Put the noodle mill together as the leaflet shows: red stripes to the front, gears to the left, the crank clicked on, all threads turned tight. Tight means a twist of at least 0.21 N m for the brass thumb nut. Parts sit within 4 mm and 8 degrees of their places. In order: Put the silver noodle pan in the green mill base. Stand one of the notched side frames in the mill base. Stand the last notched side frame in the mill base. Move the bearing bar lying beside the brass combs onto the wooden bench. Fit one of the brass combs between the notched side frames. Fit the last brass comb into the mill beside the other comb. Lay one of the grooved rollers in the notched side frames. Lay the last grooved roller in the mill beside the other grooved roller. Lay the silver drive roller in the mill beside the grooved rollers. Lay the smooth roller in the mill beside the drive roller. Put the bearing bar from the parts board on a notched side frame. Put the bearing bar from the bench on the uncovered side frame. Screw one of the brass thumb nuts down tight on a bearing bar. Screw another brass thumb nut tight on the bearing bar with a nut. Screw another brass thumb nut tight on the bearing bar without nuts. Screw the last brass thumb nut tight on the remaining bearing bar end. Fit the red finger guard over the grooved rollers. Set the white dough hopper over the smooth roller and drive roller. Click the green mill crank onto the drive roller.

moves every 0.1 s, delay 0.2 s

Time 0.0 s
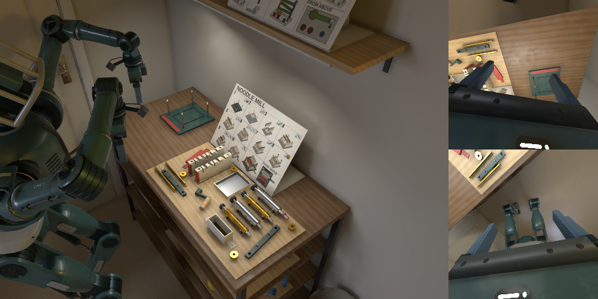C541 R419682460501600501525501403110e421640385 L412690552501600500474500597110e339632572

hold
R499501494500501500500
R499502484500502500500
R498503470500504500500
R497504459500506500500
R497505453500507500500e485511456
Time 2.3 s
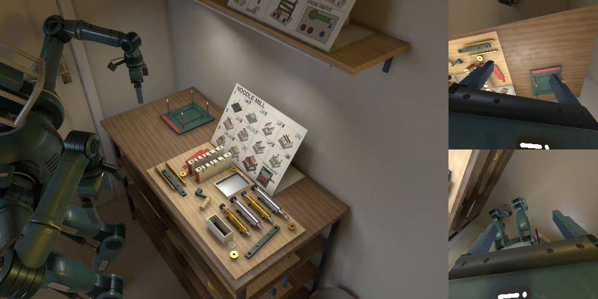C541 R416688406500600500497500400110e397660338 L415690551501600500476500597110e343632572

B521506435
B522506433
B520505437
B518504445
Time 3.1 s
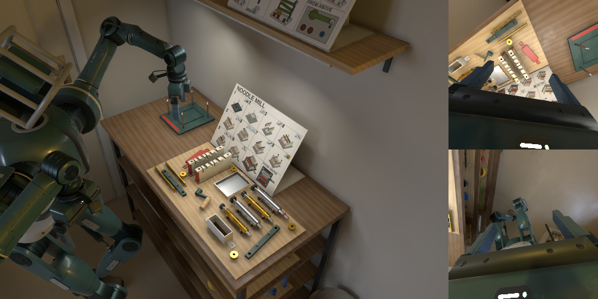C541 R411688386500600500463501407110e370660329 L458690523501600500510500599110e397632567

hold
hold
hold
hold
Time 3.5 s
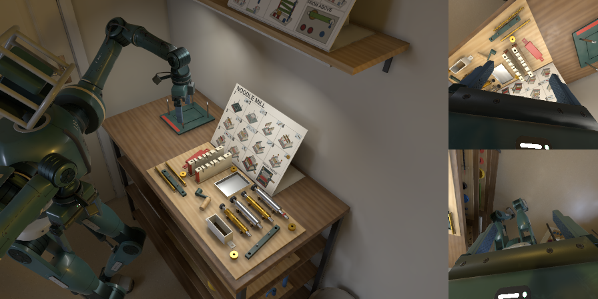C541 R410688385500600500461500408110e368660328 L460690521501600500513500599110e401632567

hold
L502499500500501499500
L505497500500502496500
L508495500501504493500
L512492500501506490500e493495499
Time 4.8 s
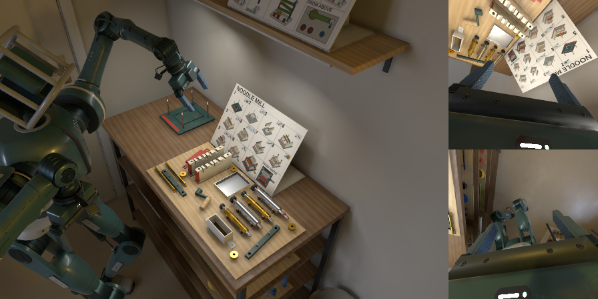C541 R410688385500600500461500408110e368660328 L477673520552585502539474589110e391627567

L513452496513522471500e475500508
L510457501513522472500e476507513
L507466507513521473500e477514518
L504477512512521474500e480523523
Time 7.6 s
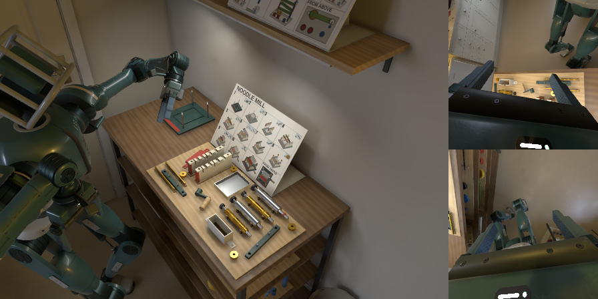C541 R410688385500600500461500408110e368660328 L446686501479573435472559576110e408679582

L518511522522511485500e513487490
L517507522521510488500e512488490
L515503521519508490500
L514500519517507491500
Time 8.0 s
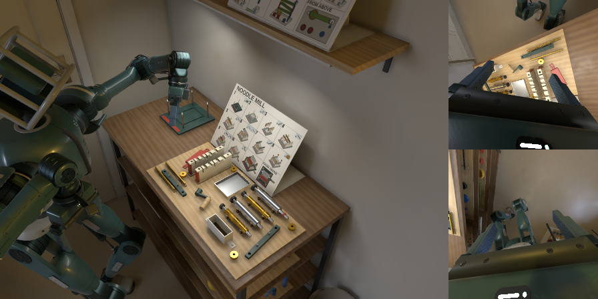C541 R410688385500600500461500408110e368661328 L453692509488592464496536593110e413675579

L512497516515506493500
L509496514513504494500e505489494
L507496511510503495500
L505496509508503497500
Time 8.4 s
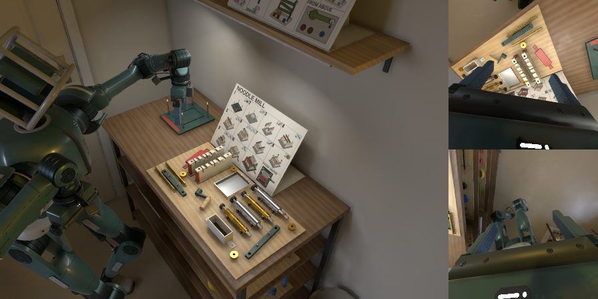C541 R410688385500600500461500408110e368661328 L459691518498600491510509599110e417670575

L504498506505502499500
L502499502503500499500
hold
L500500500500500500500
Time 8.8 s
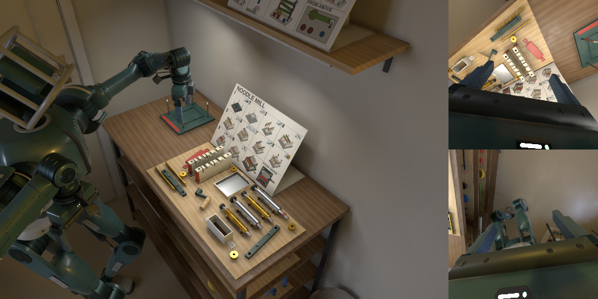C541 R410688385500600500461500408110e368661328 L461690521501600500513500599110e418668573

hold
L500500500
L502502498500499500493
L508509495500496500500e502498498
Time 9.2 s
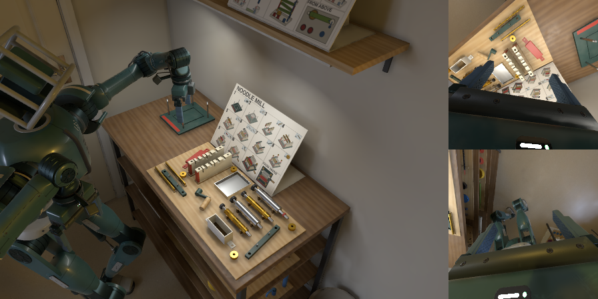C541 R410688385500600500461500408110e368661328 L461690521501600500513500599110e418668573

L516518491500492500500e504493495
L524526486500488500500e508493491
L529531483500486500500e514499486
L530533482499485500500
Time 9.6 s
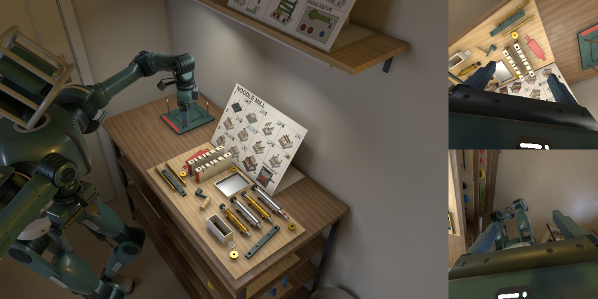C541 R410688385500600500461500408110e368660328 L466695518500600500504500600103e420667572

L530533482499485500500
L530534481500485499500
L530534481500485499500
L530534482499485500500
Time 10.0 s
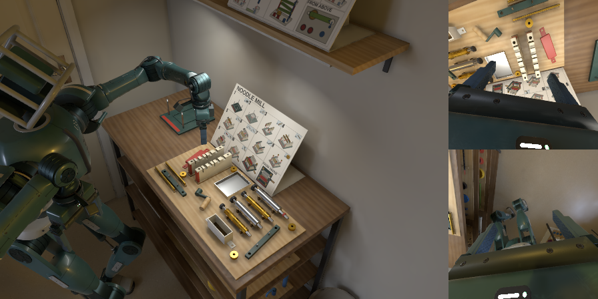C541 R410688385500600500461500408110e368660328 L479710510500600500481500598103e427669565

L531533482499485500500
L531533481500485499500
L531534481500485499500
L530534481500485499500
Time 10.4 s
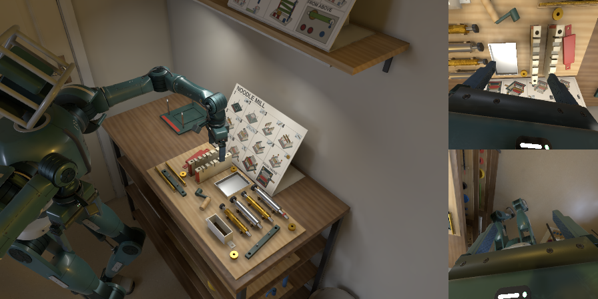C541 R410688385500600500461500408110e368660328 L493725502500600500459500591103e435674554

L527536484500486500500
L519541488499490500500
L511541493499495499500
L504532497500498499500
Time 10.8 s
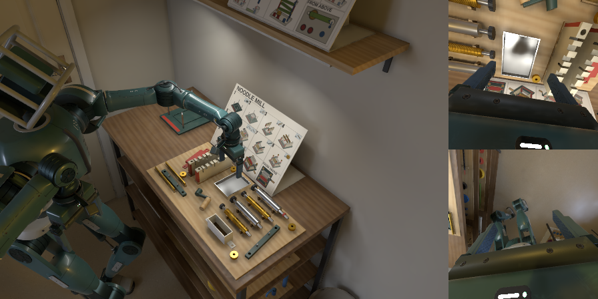C541 R410688385500600500461500408110e368660328 L505740495499600500441500581103e442681539

L501520499
L500509500
hold
hold
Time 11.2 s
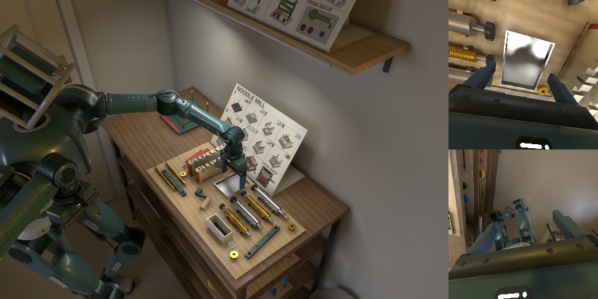C541 R410688385500600500461500408110e368660328 L507752494500600500438500579103e443687533

hold
L500504499
L499509498
L499513499
L500513500
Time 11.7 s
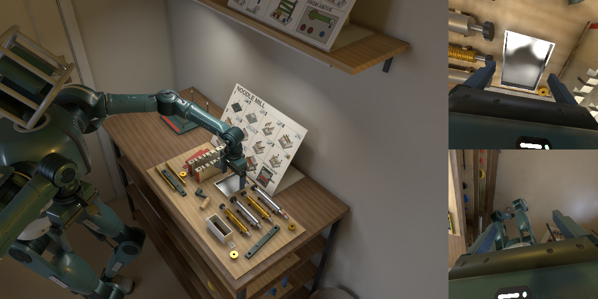C541 R410688385500600500461500408110e368660328 L507753494500600500438500579103e443688534

L500510500
L500505500
hold
hold
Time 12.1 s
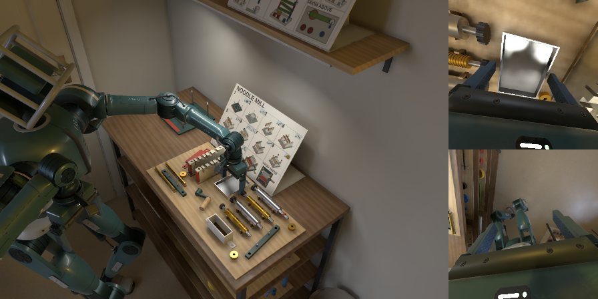C541 R410688385500600500461500408110e368660328 L506758494500600500438500579103e443691533

hold
L500500500500500500460
L500500500500500500460
L500500500500500500460
L500500500500500500460
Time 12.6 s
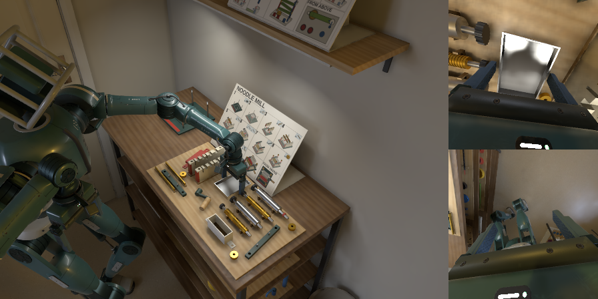C541 R410688385500600500461500408110e368660328 L506759494500600500438500579097e443691533

L500500500500500500490
L500500500500500500490
L500499500500500500490
L500496500
L500489500
L500480499
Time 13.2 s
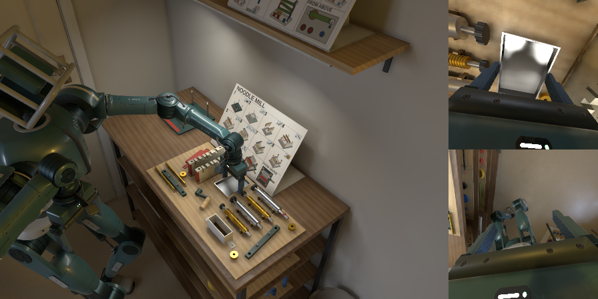C541 R410688385500600500461500408110e368660328 L506758494500600500438500579089e443691533

L500467500
L500455500
L496454508500494501500
L489465524500482501500
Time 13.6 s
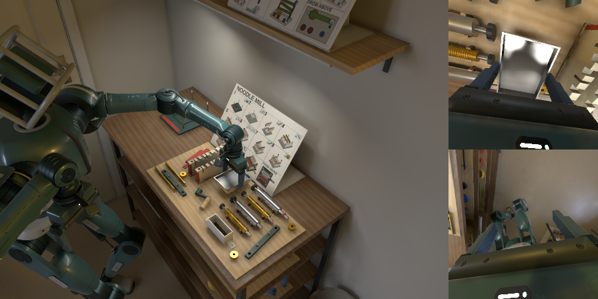C541 R410688385500600500461500408110e368660328 L506747494501600500438500579089e443687534

L484479538500472500500
L480488546500467500500
L478494548500465501500
L478495548500464501500
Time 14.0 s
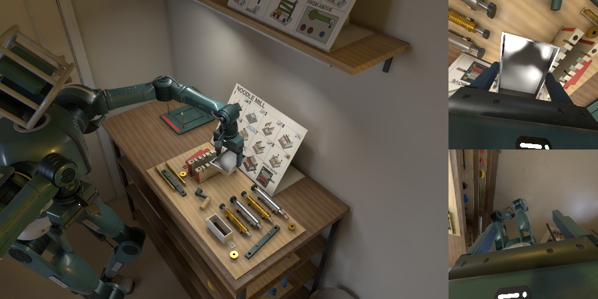C541 R410688385500600500461500408110e368660328 L500734508501600500414501550089e437679551

L479494549500463500500
L479494549500463500500
L478495549500463501500
L478495549500464501500
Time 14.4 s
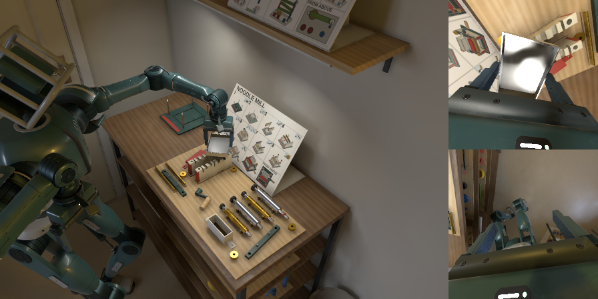C541 R410688385500600500461500408110e368660328 L491732527501600500400501503089e428679565

L478494548500464500500
L478494548501463500500
L479495548500464501500
L479495549500464501500
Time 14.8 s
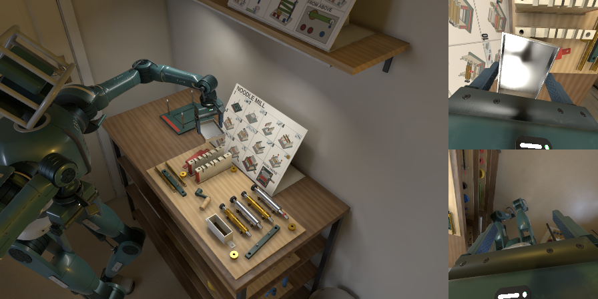C541 R410688385500600500461500408110e368660328 L480729551501600500418501443089e410679581

L479494549500463500500
L479494549501462500500
L478495548500463500500
L479497548500465500500
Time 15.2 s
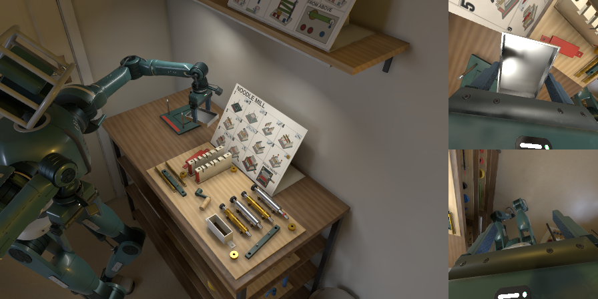C541 R410688385500600500461500408110e368660328 L470727573500600500462500408089e396679588

L478498549500464500500
L479498548500463501500
L479497548501463501500
L479496549501465500500
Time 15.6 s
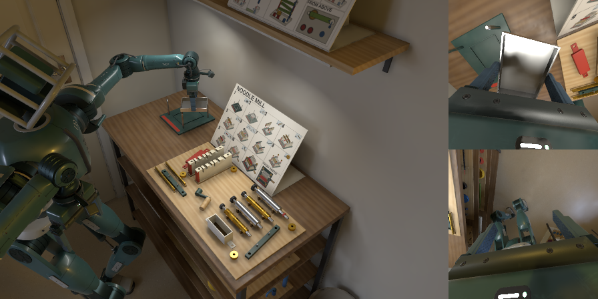C541 R410688385500600500461500408110e368660328 L461726592500600500510500400089e387680591

L481506542500471500500
L487523528500480500500
L494539515501489500500
L498548506501495500500
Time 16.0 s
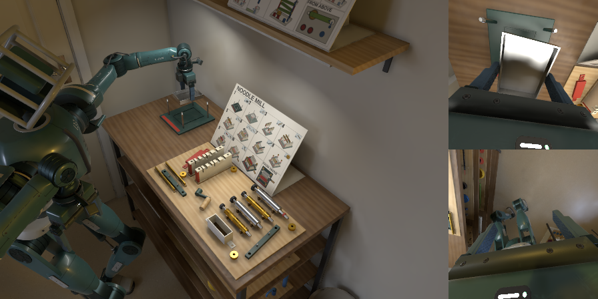C541 R410688385500600500461500408110e368660328 L452728611500600499556499417089e380680592

L499545501
L499532499
L500518499
hold
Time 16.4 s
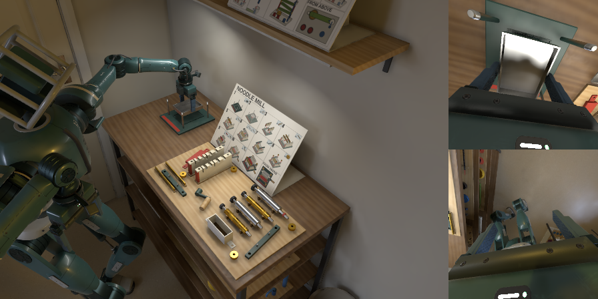C541 R410688385500600500461500408110e368660328 L451748614500600500562501421089e380681592

hold
L500499500
hold
L500501500
L500503500
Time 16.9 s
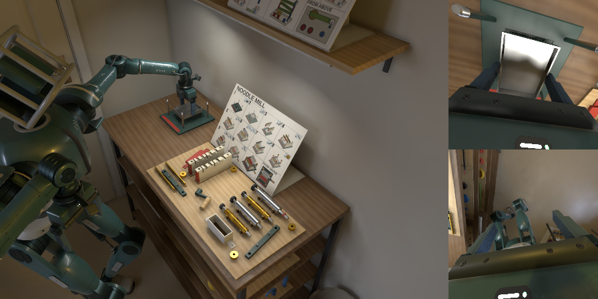C541 R410688385500600500461500408110e368660328 L451751613500600501561500421089e381681592

L500504499
L500505499
L500505500
L500505500
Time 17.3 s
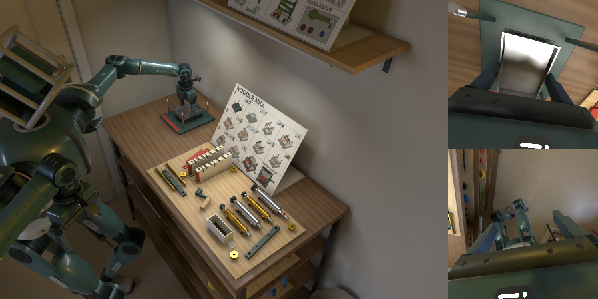C541 R410688385500600500461500408110e368660328 L451752613500600500561500421089e381681592

L500505500
L499505500
L499505500
L500505500
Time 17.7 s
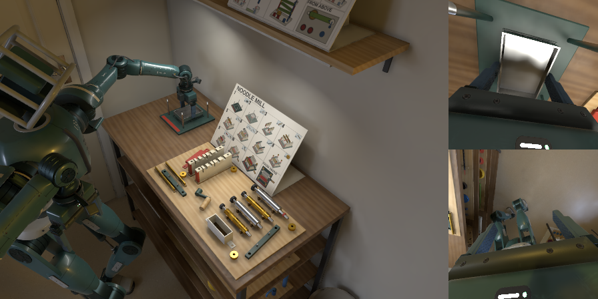C541 R410688385500600500461500408110e368660328 L451755613500600501561500421089e381681592

L500505500
L500504500
hold
L500499500
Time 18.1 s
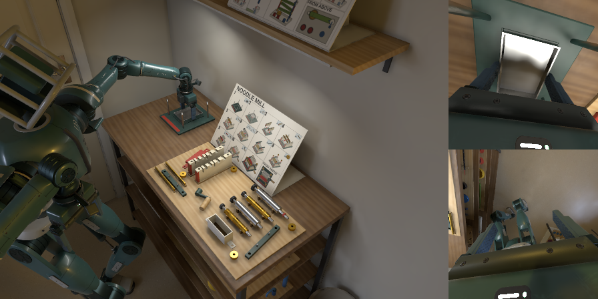C541 R410688385500600500461500408110e368660328 L451757613500600501561501421089e382681592

hold
hold
hold
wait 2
L500500500501500500513
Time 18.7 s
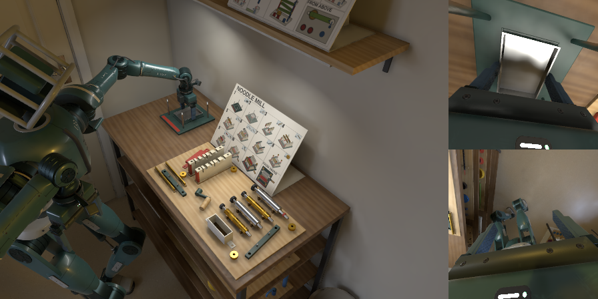C541 R410688385500600500461500408110e368660328 L451757613500600501561500421089e382681592

hold
hold
hold
hold
L500497500
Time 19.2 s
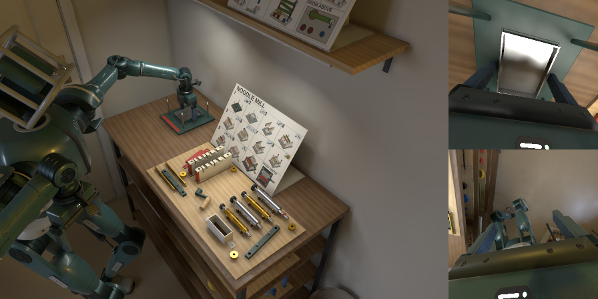C541 R410688385500600500461500408110e368660328 L451757613500600501561501421102e382681592

L500493500
L500487500
L500485500
L499491500
hold
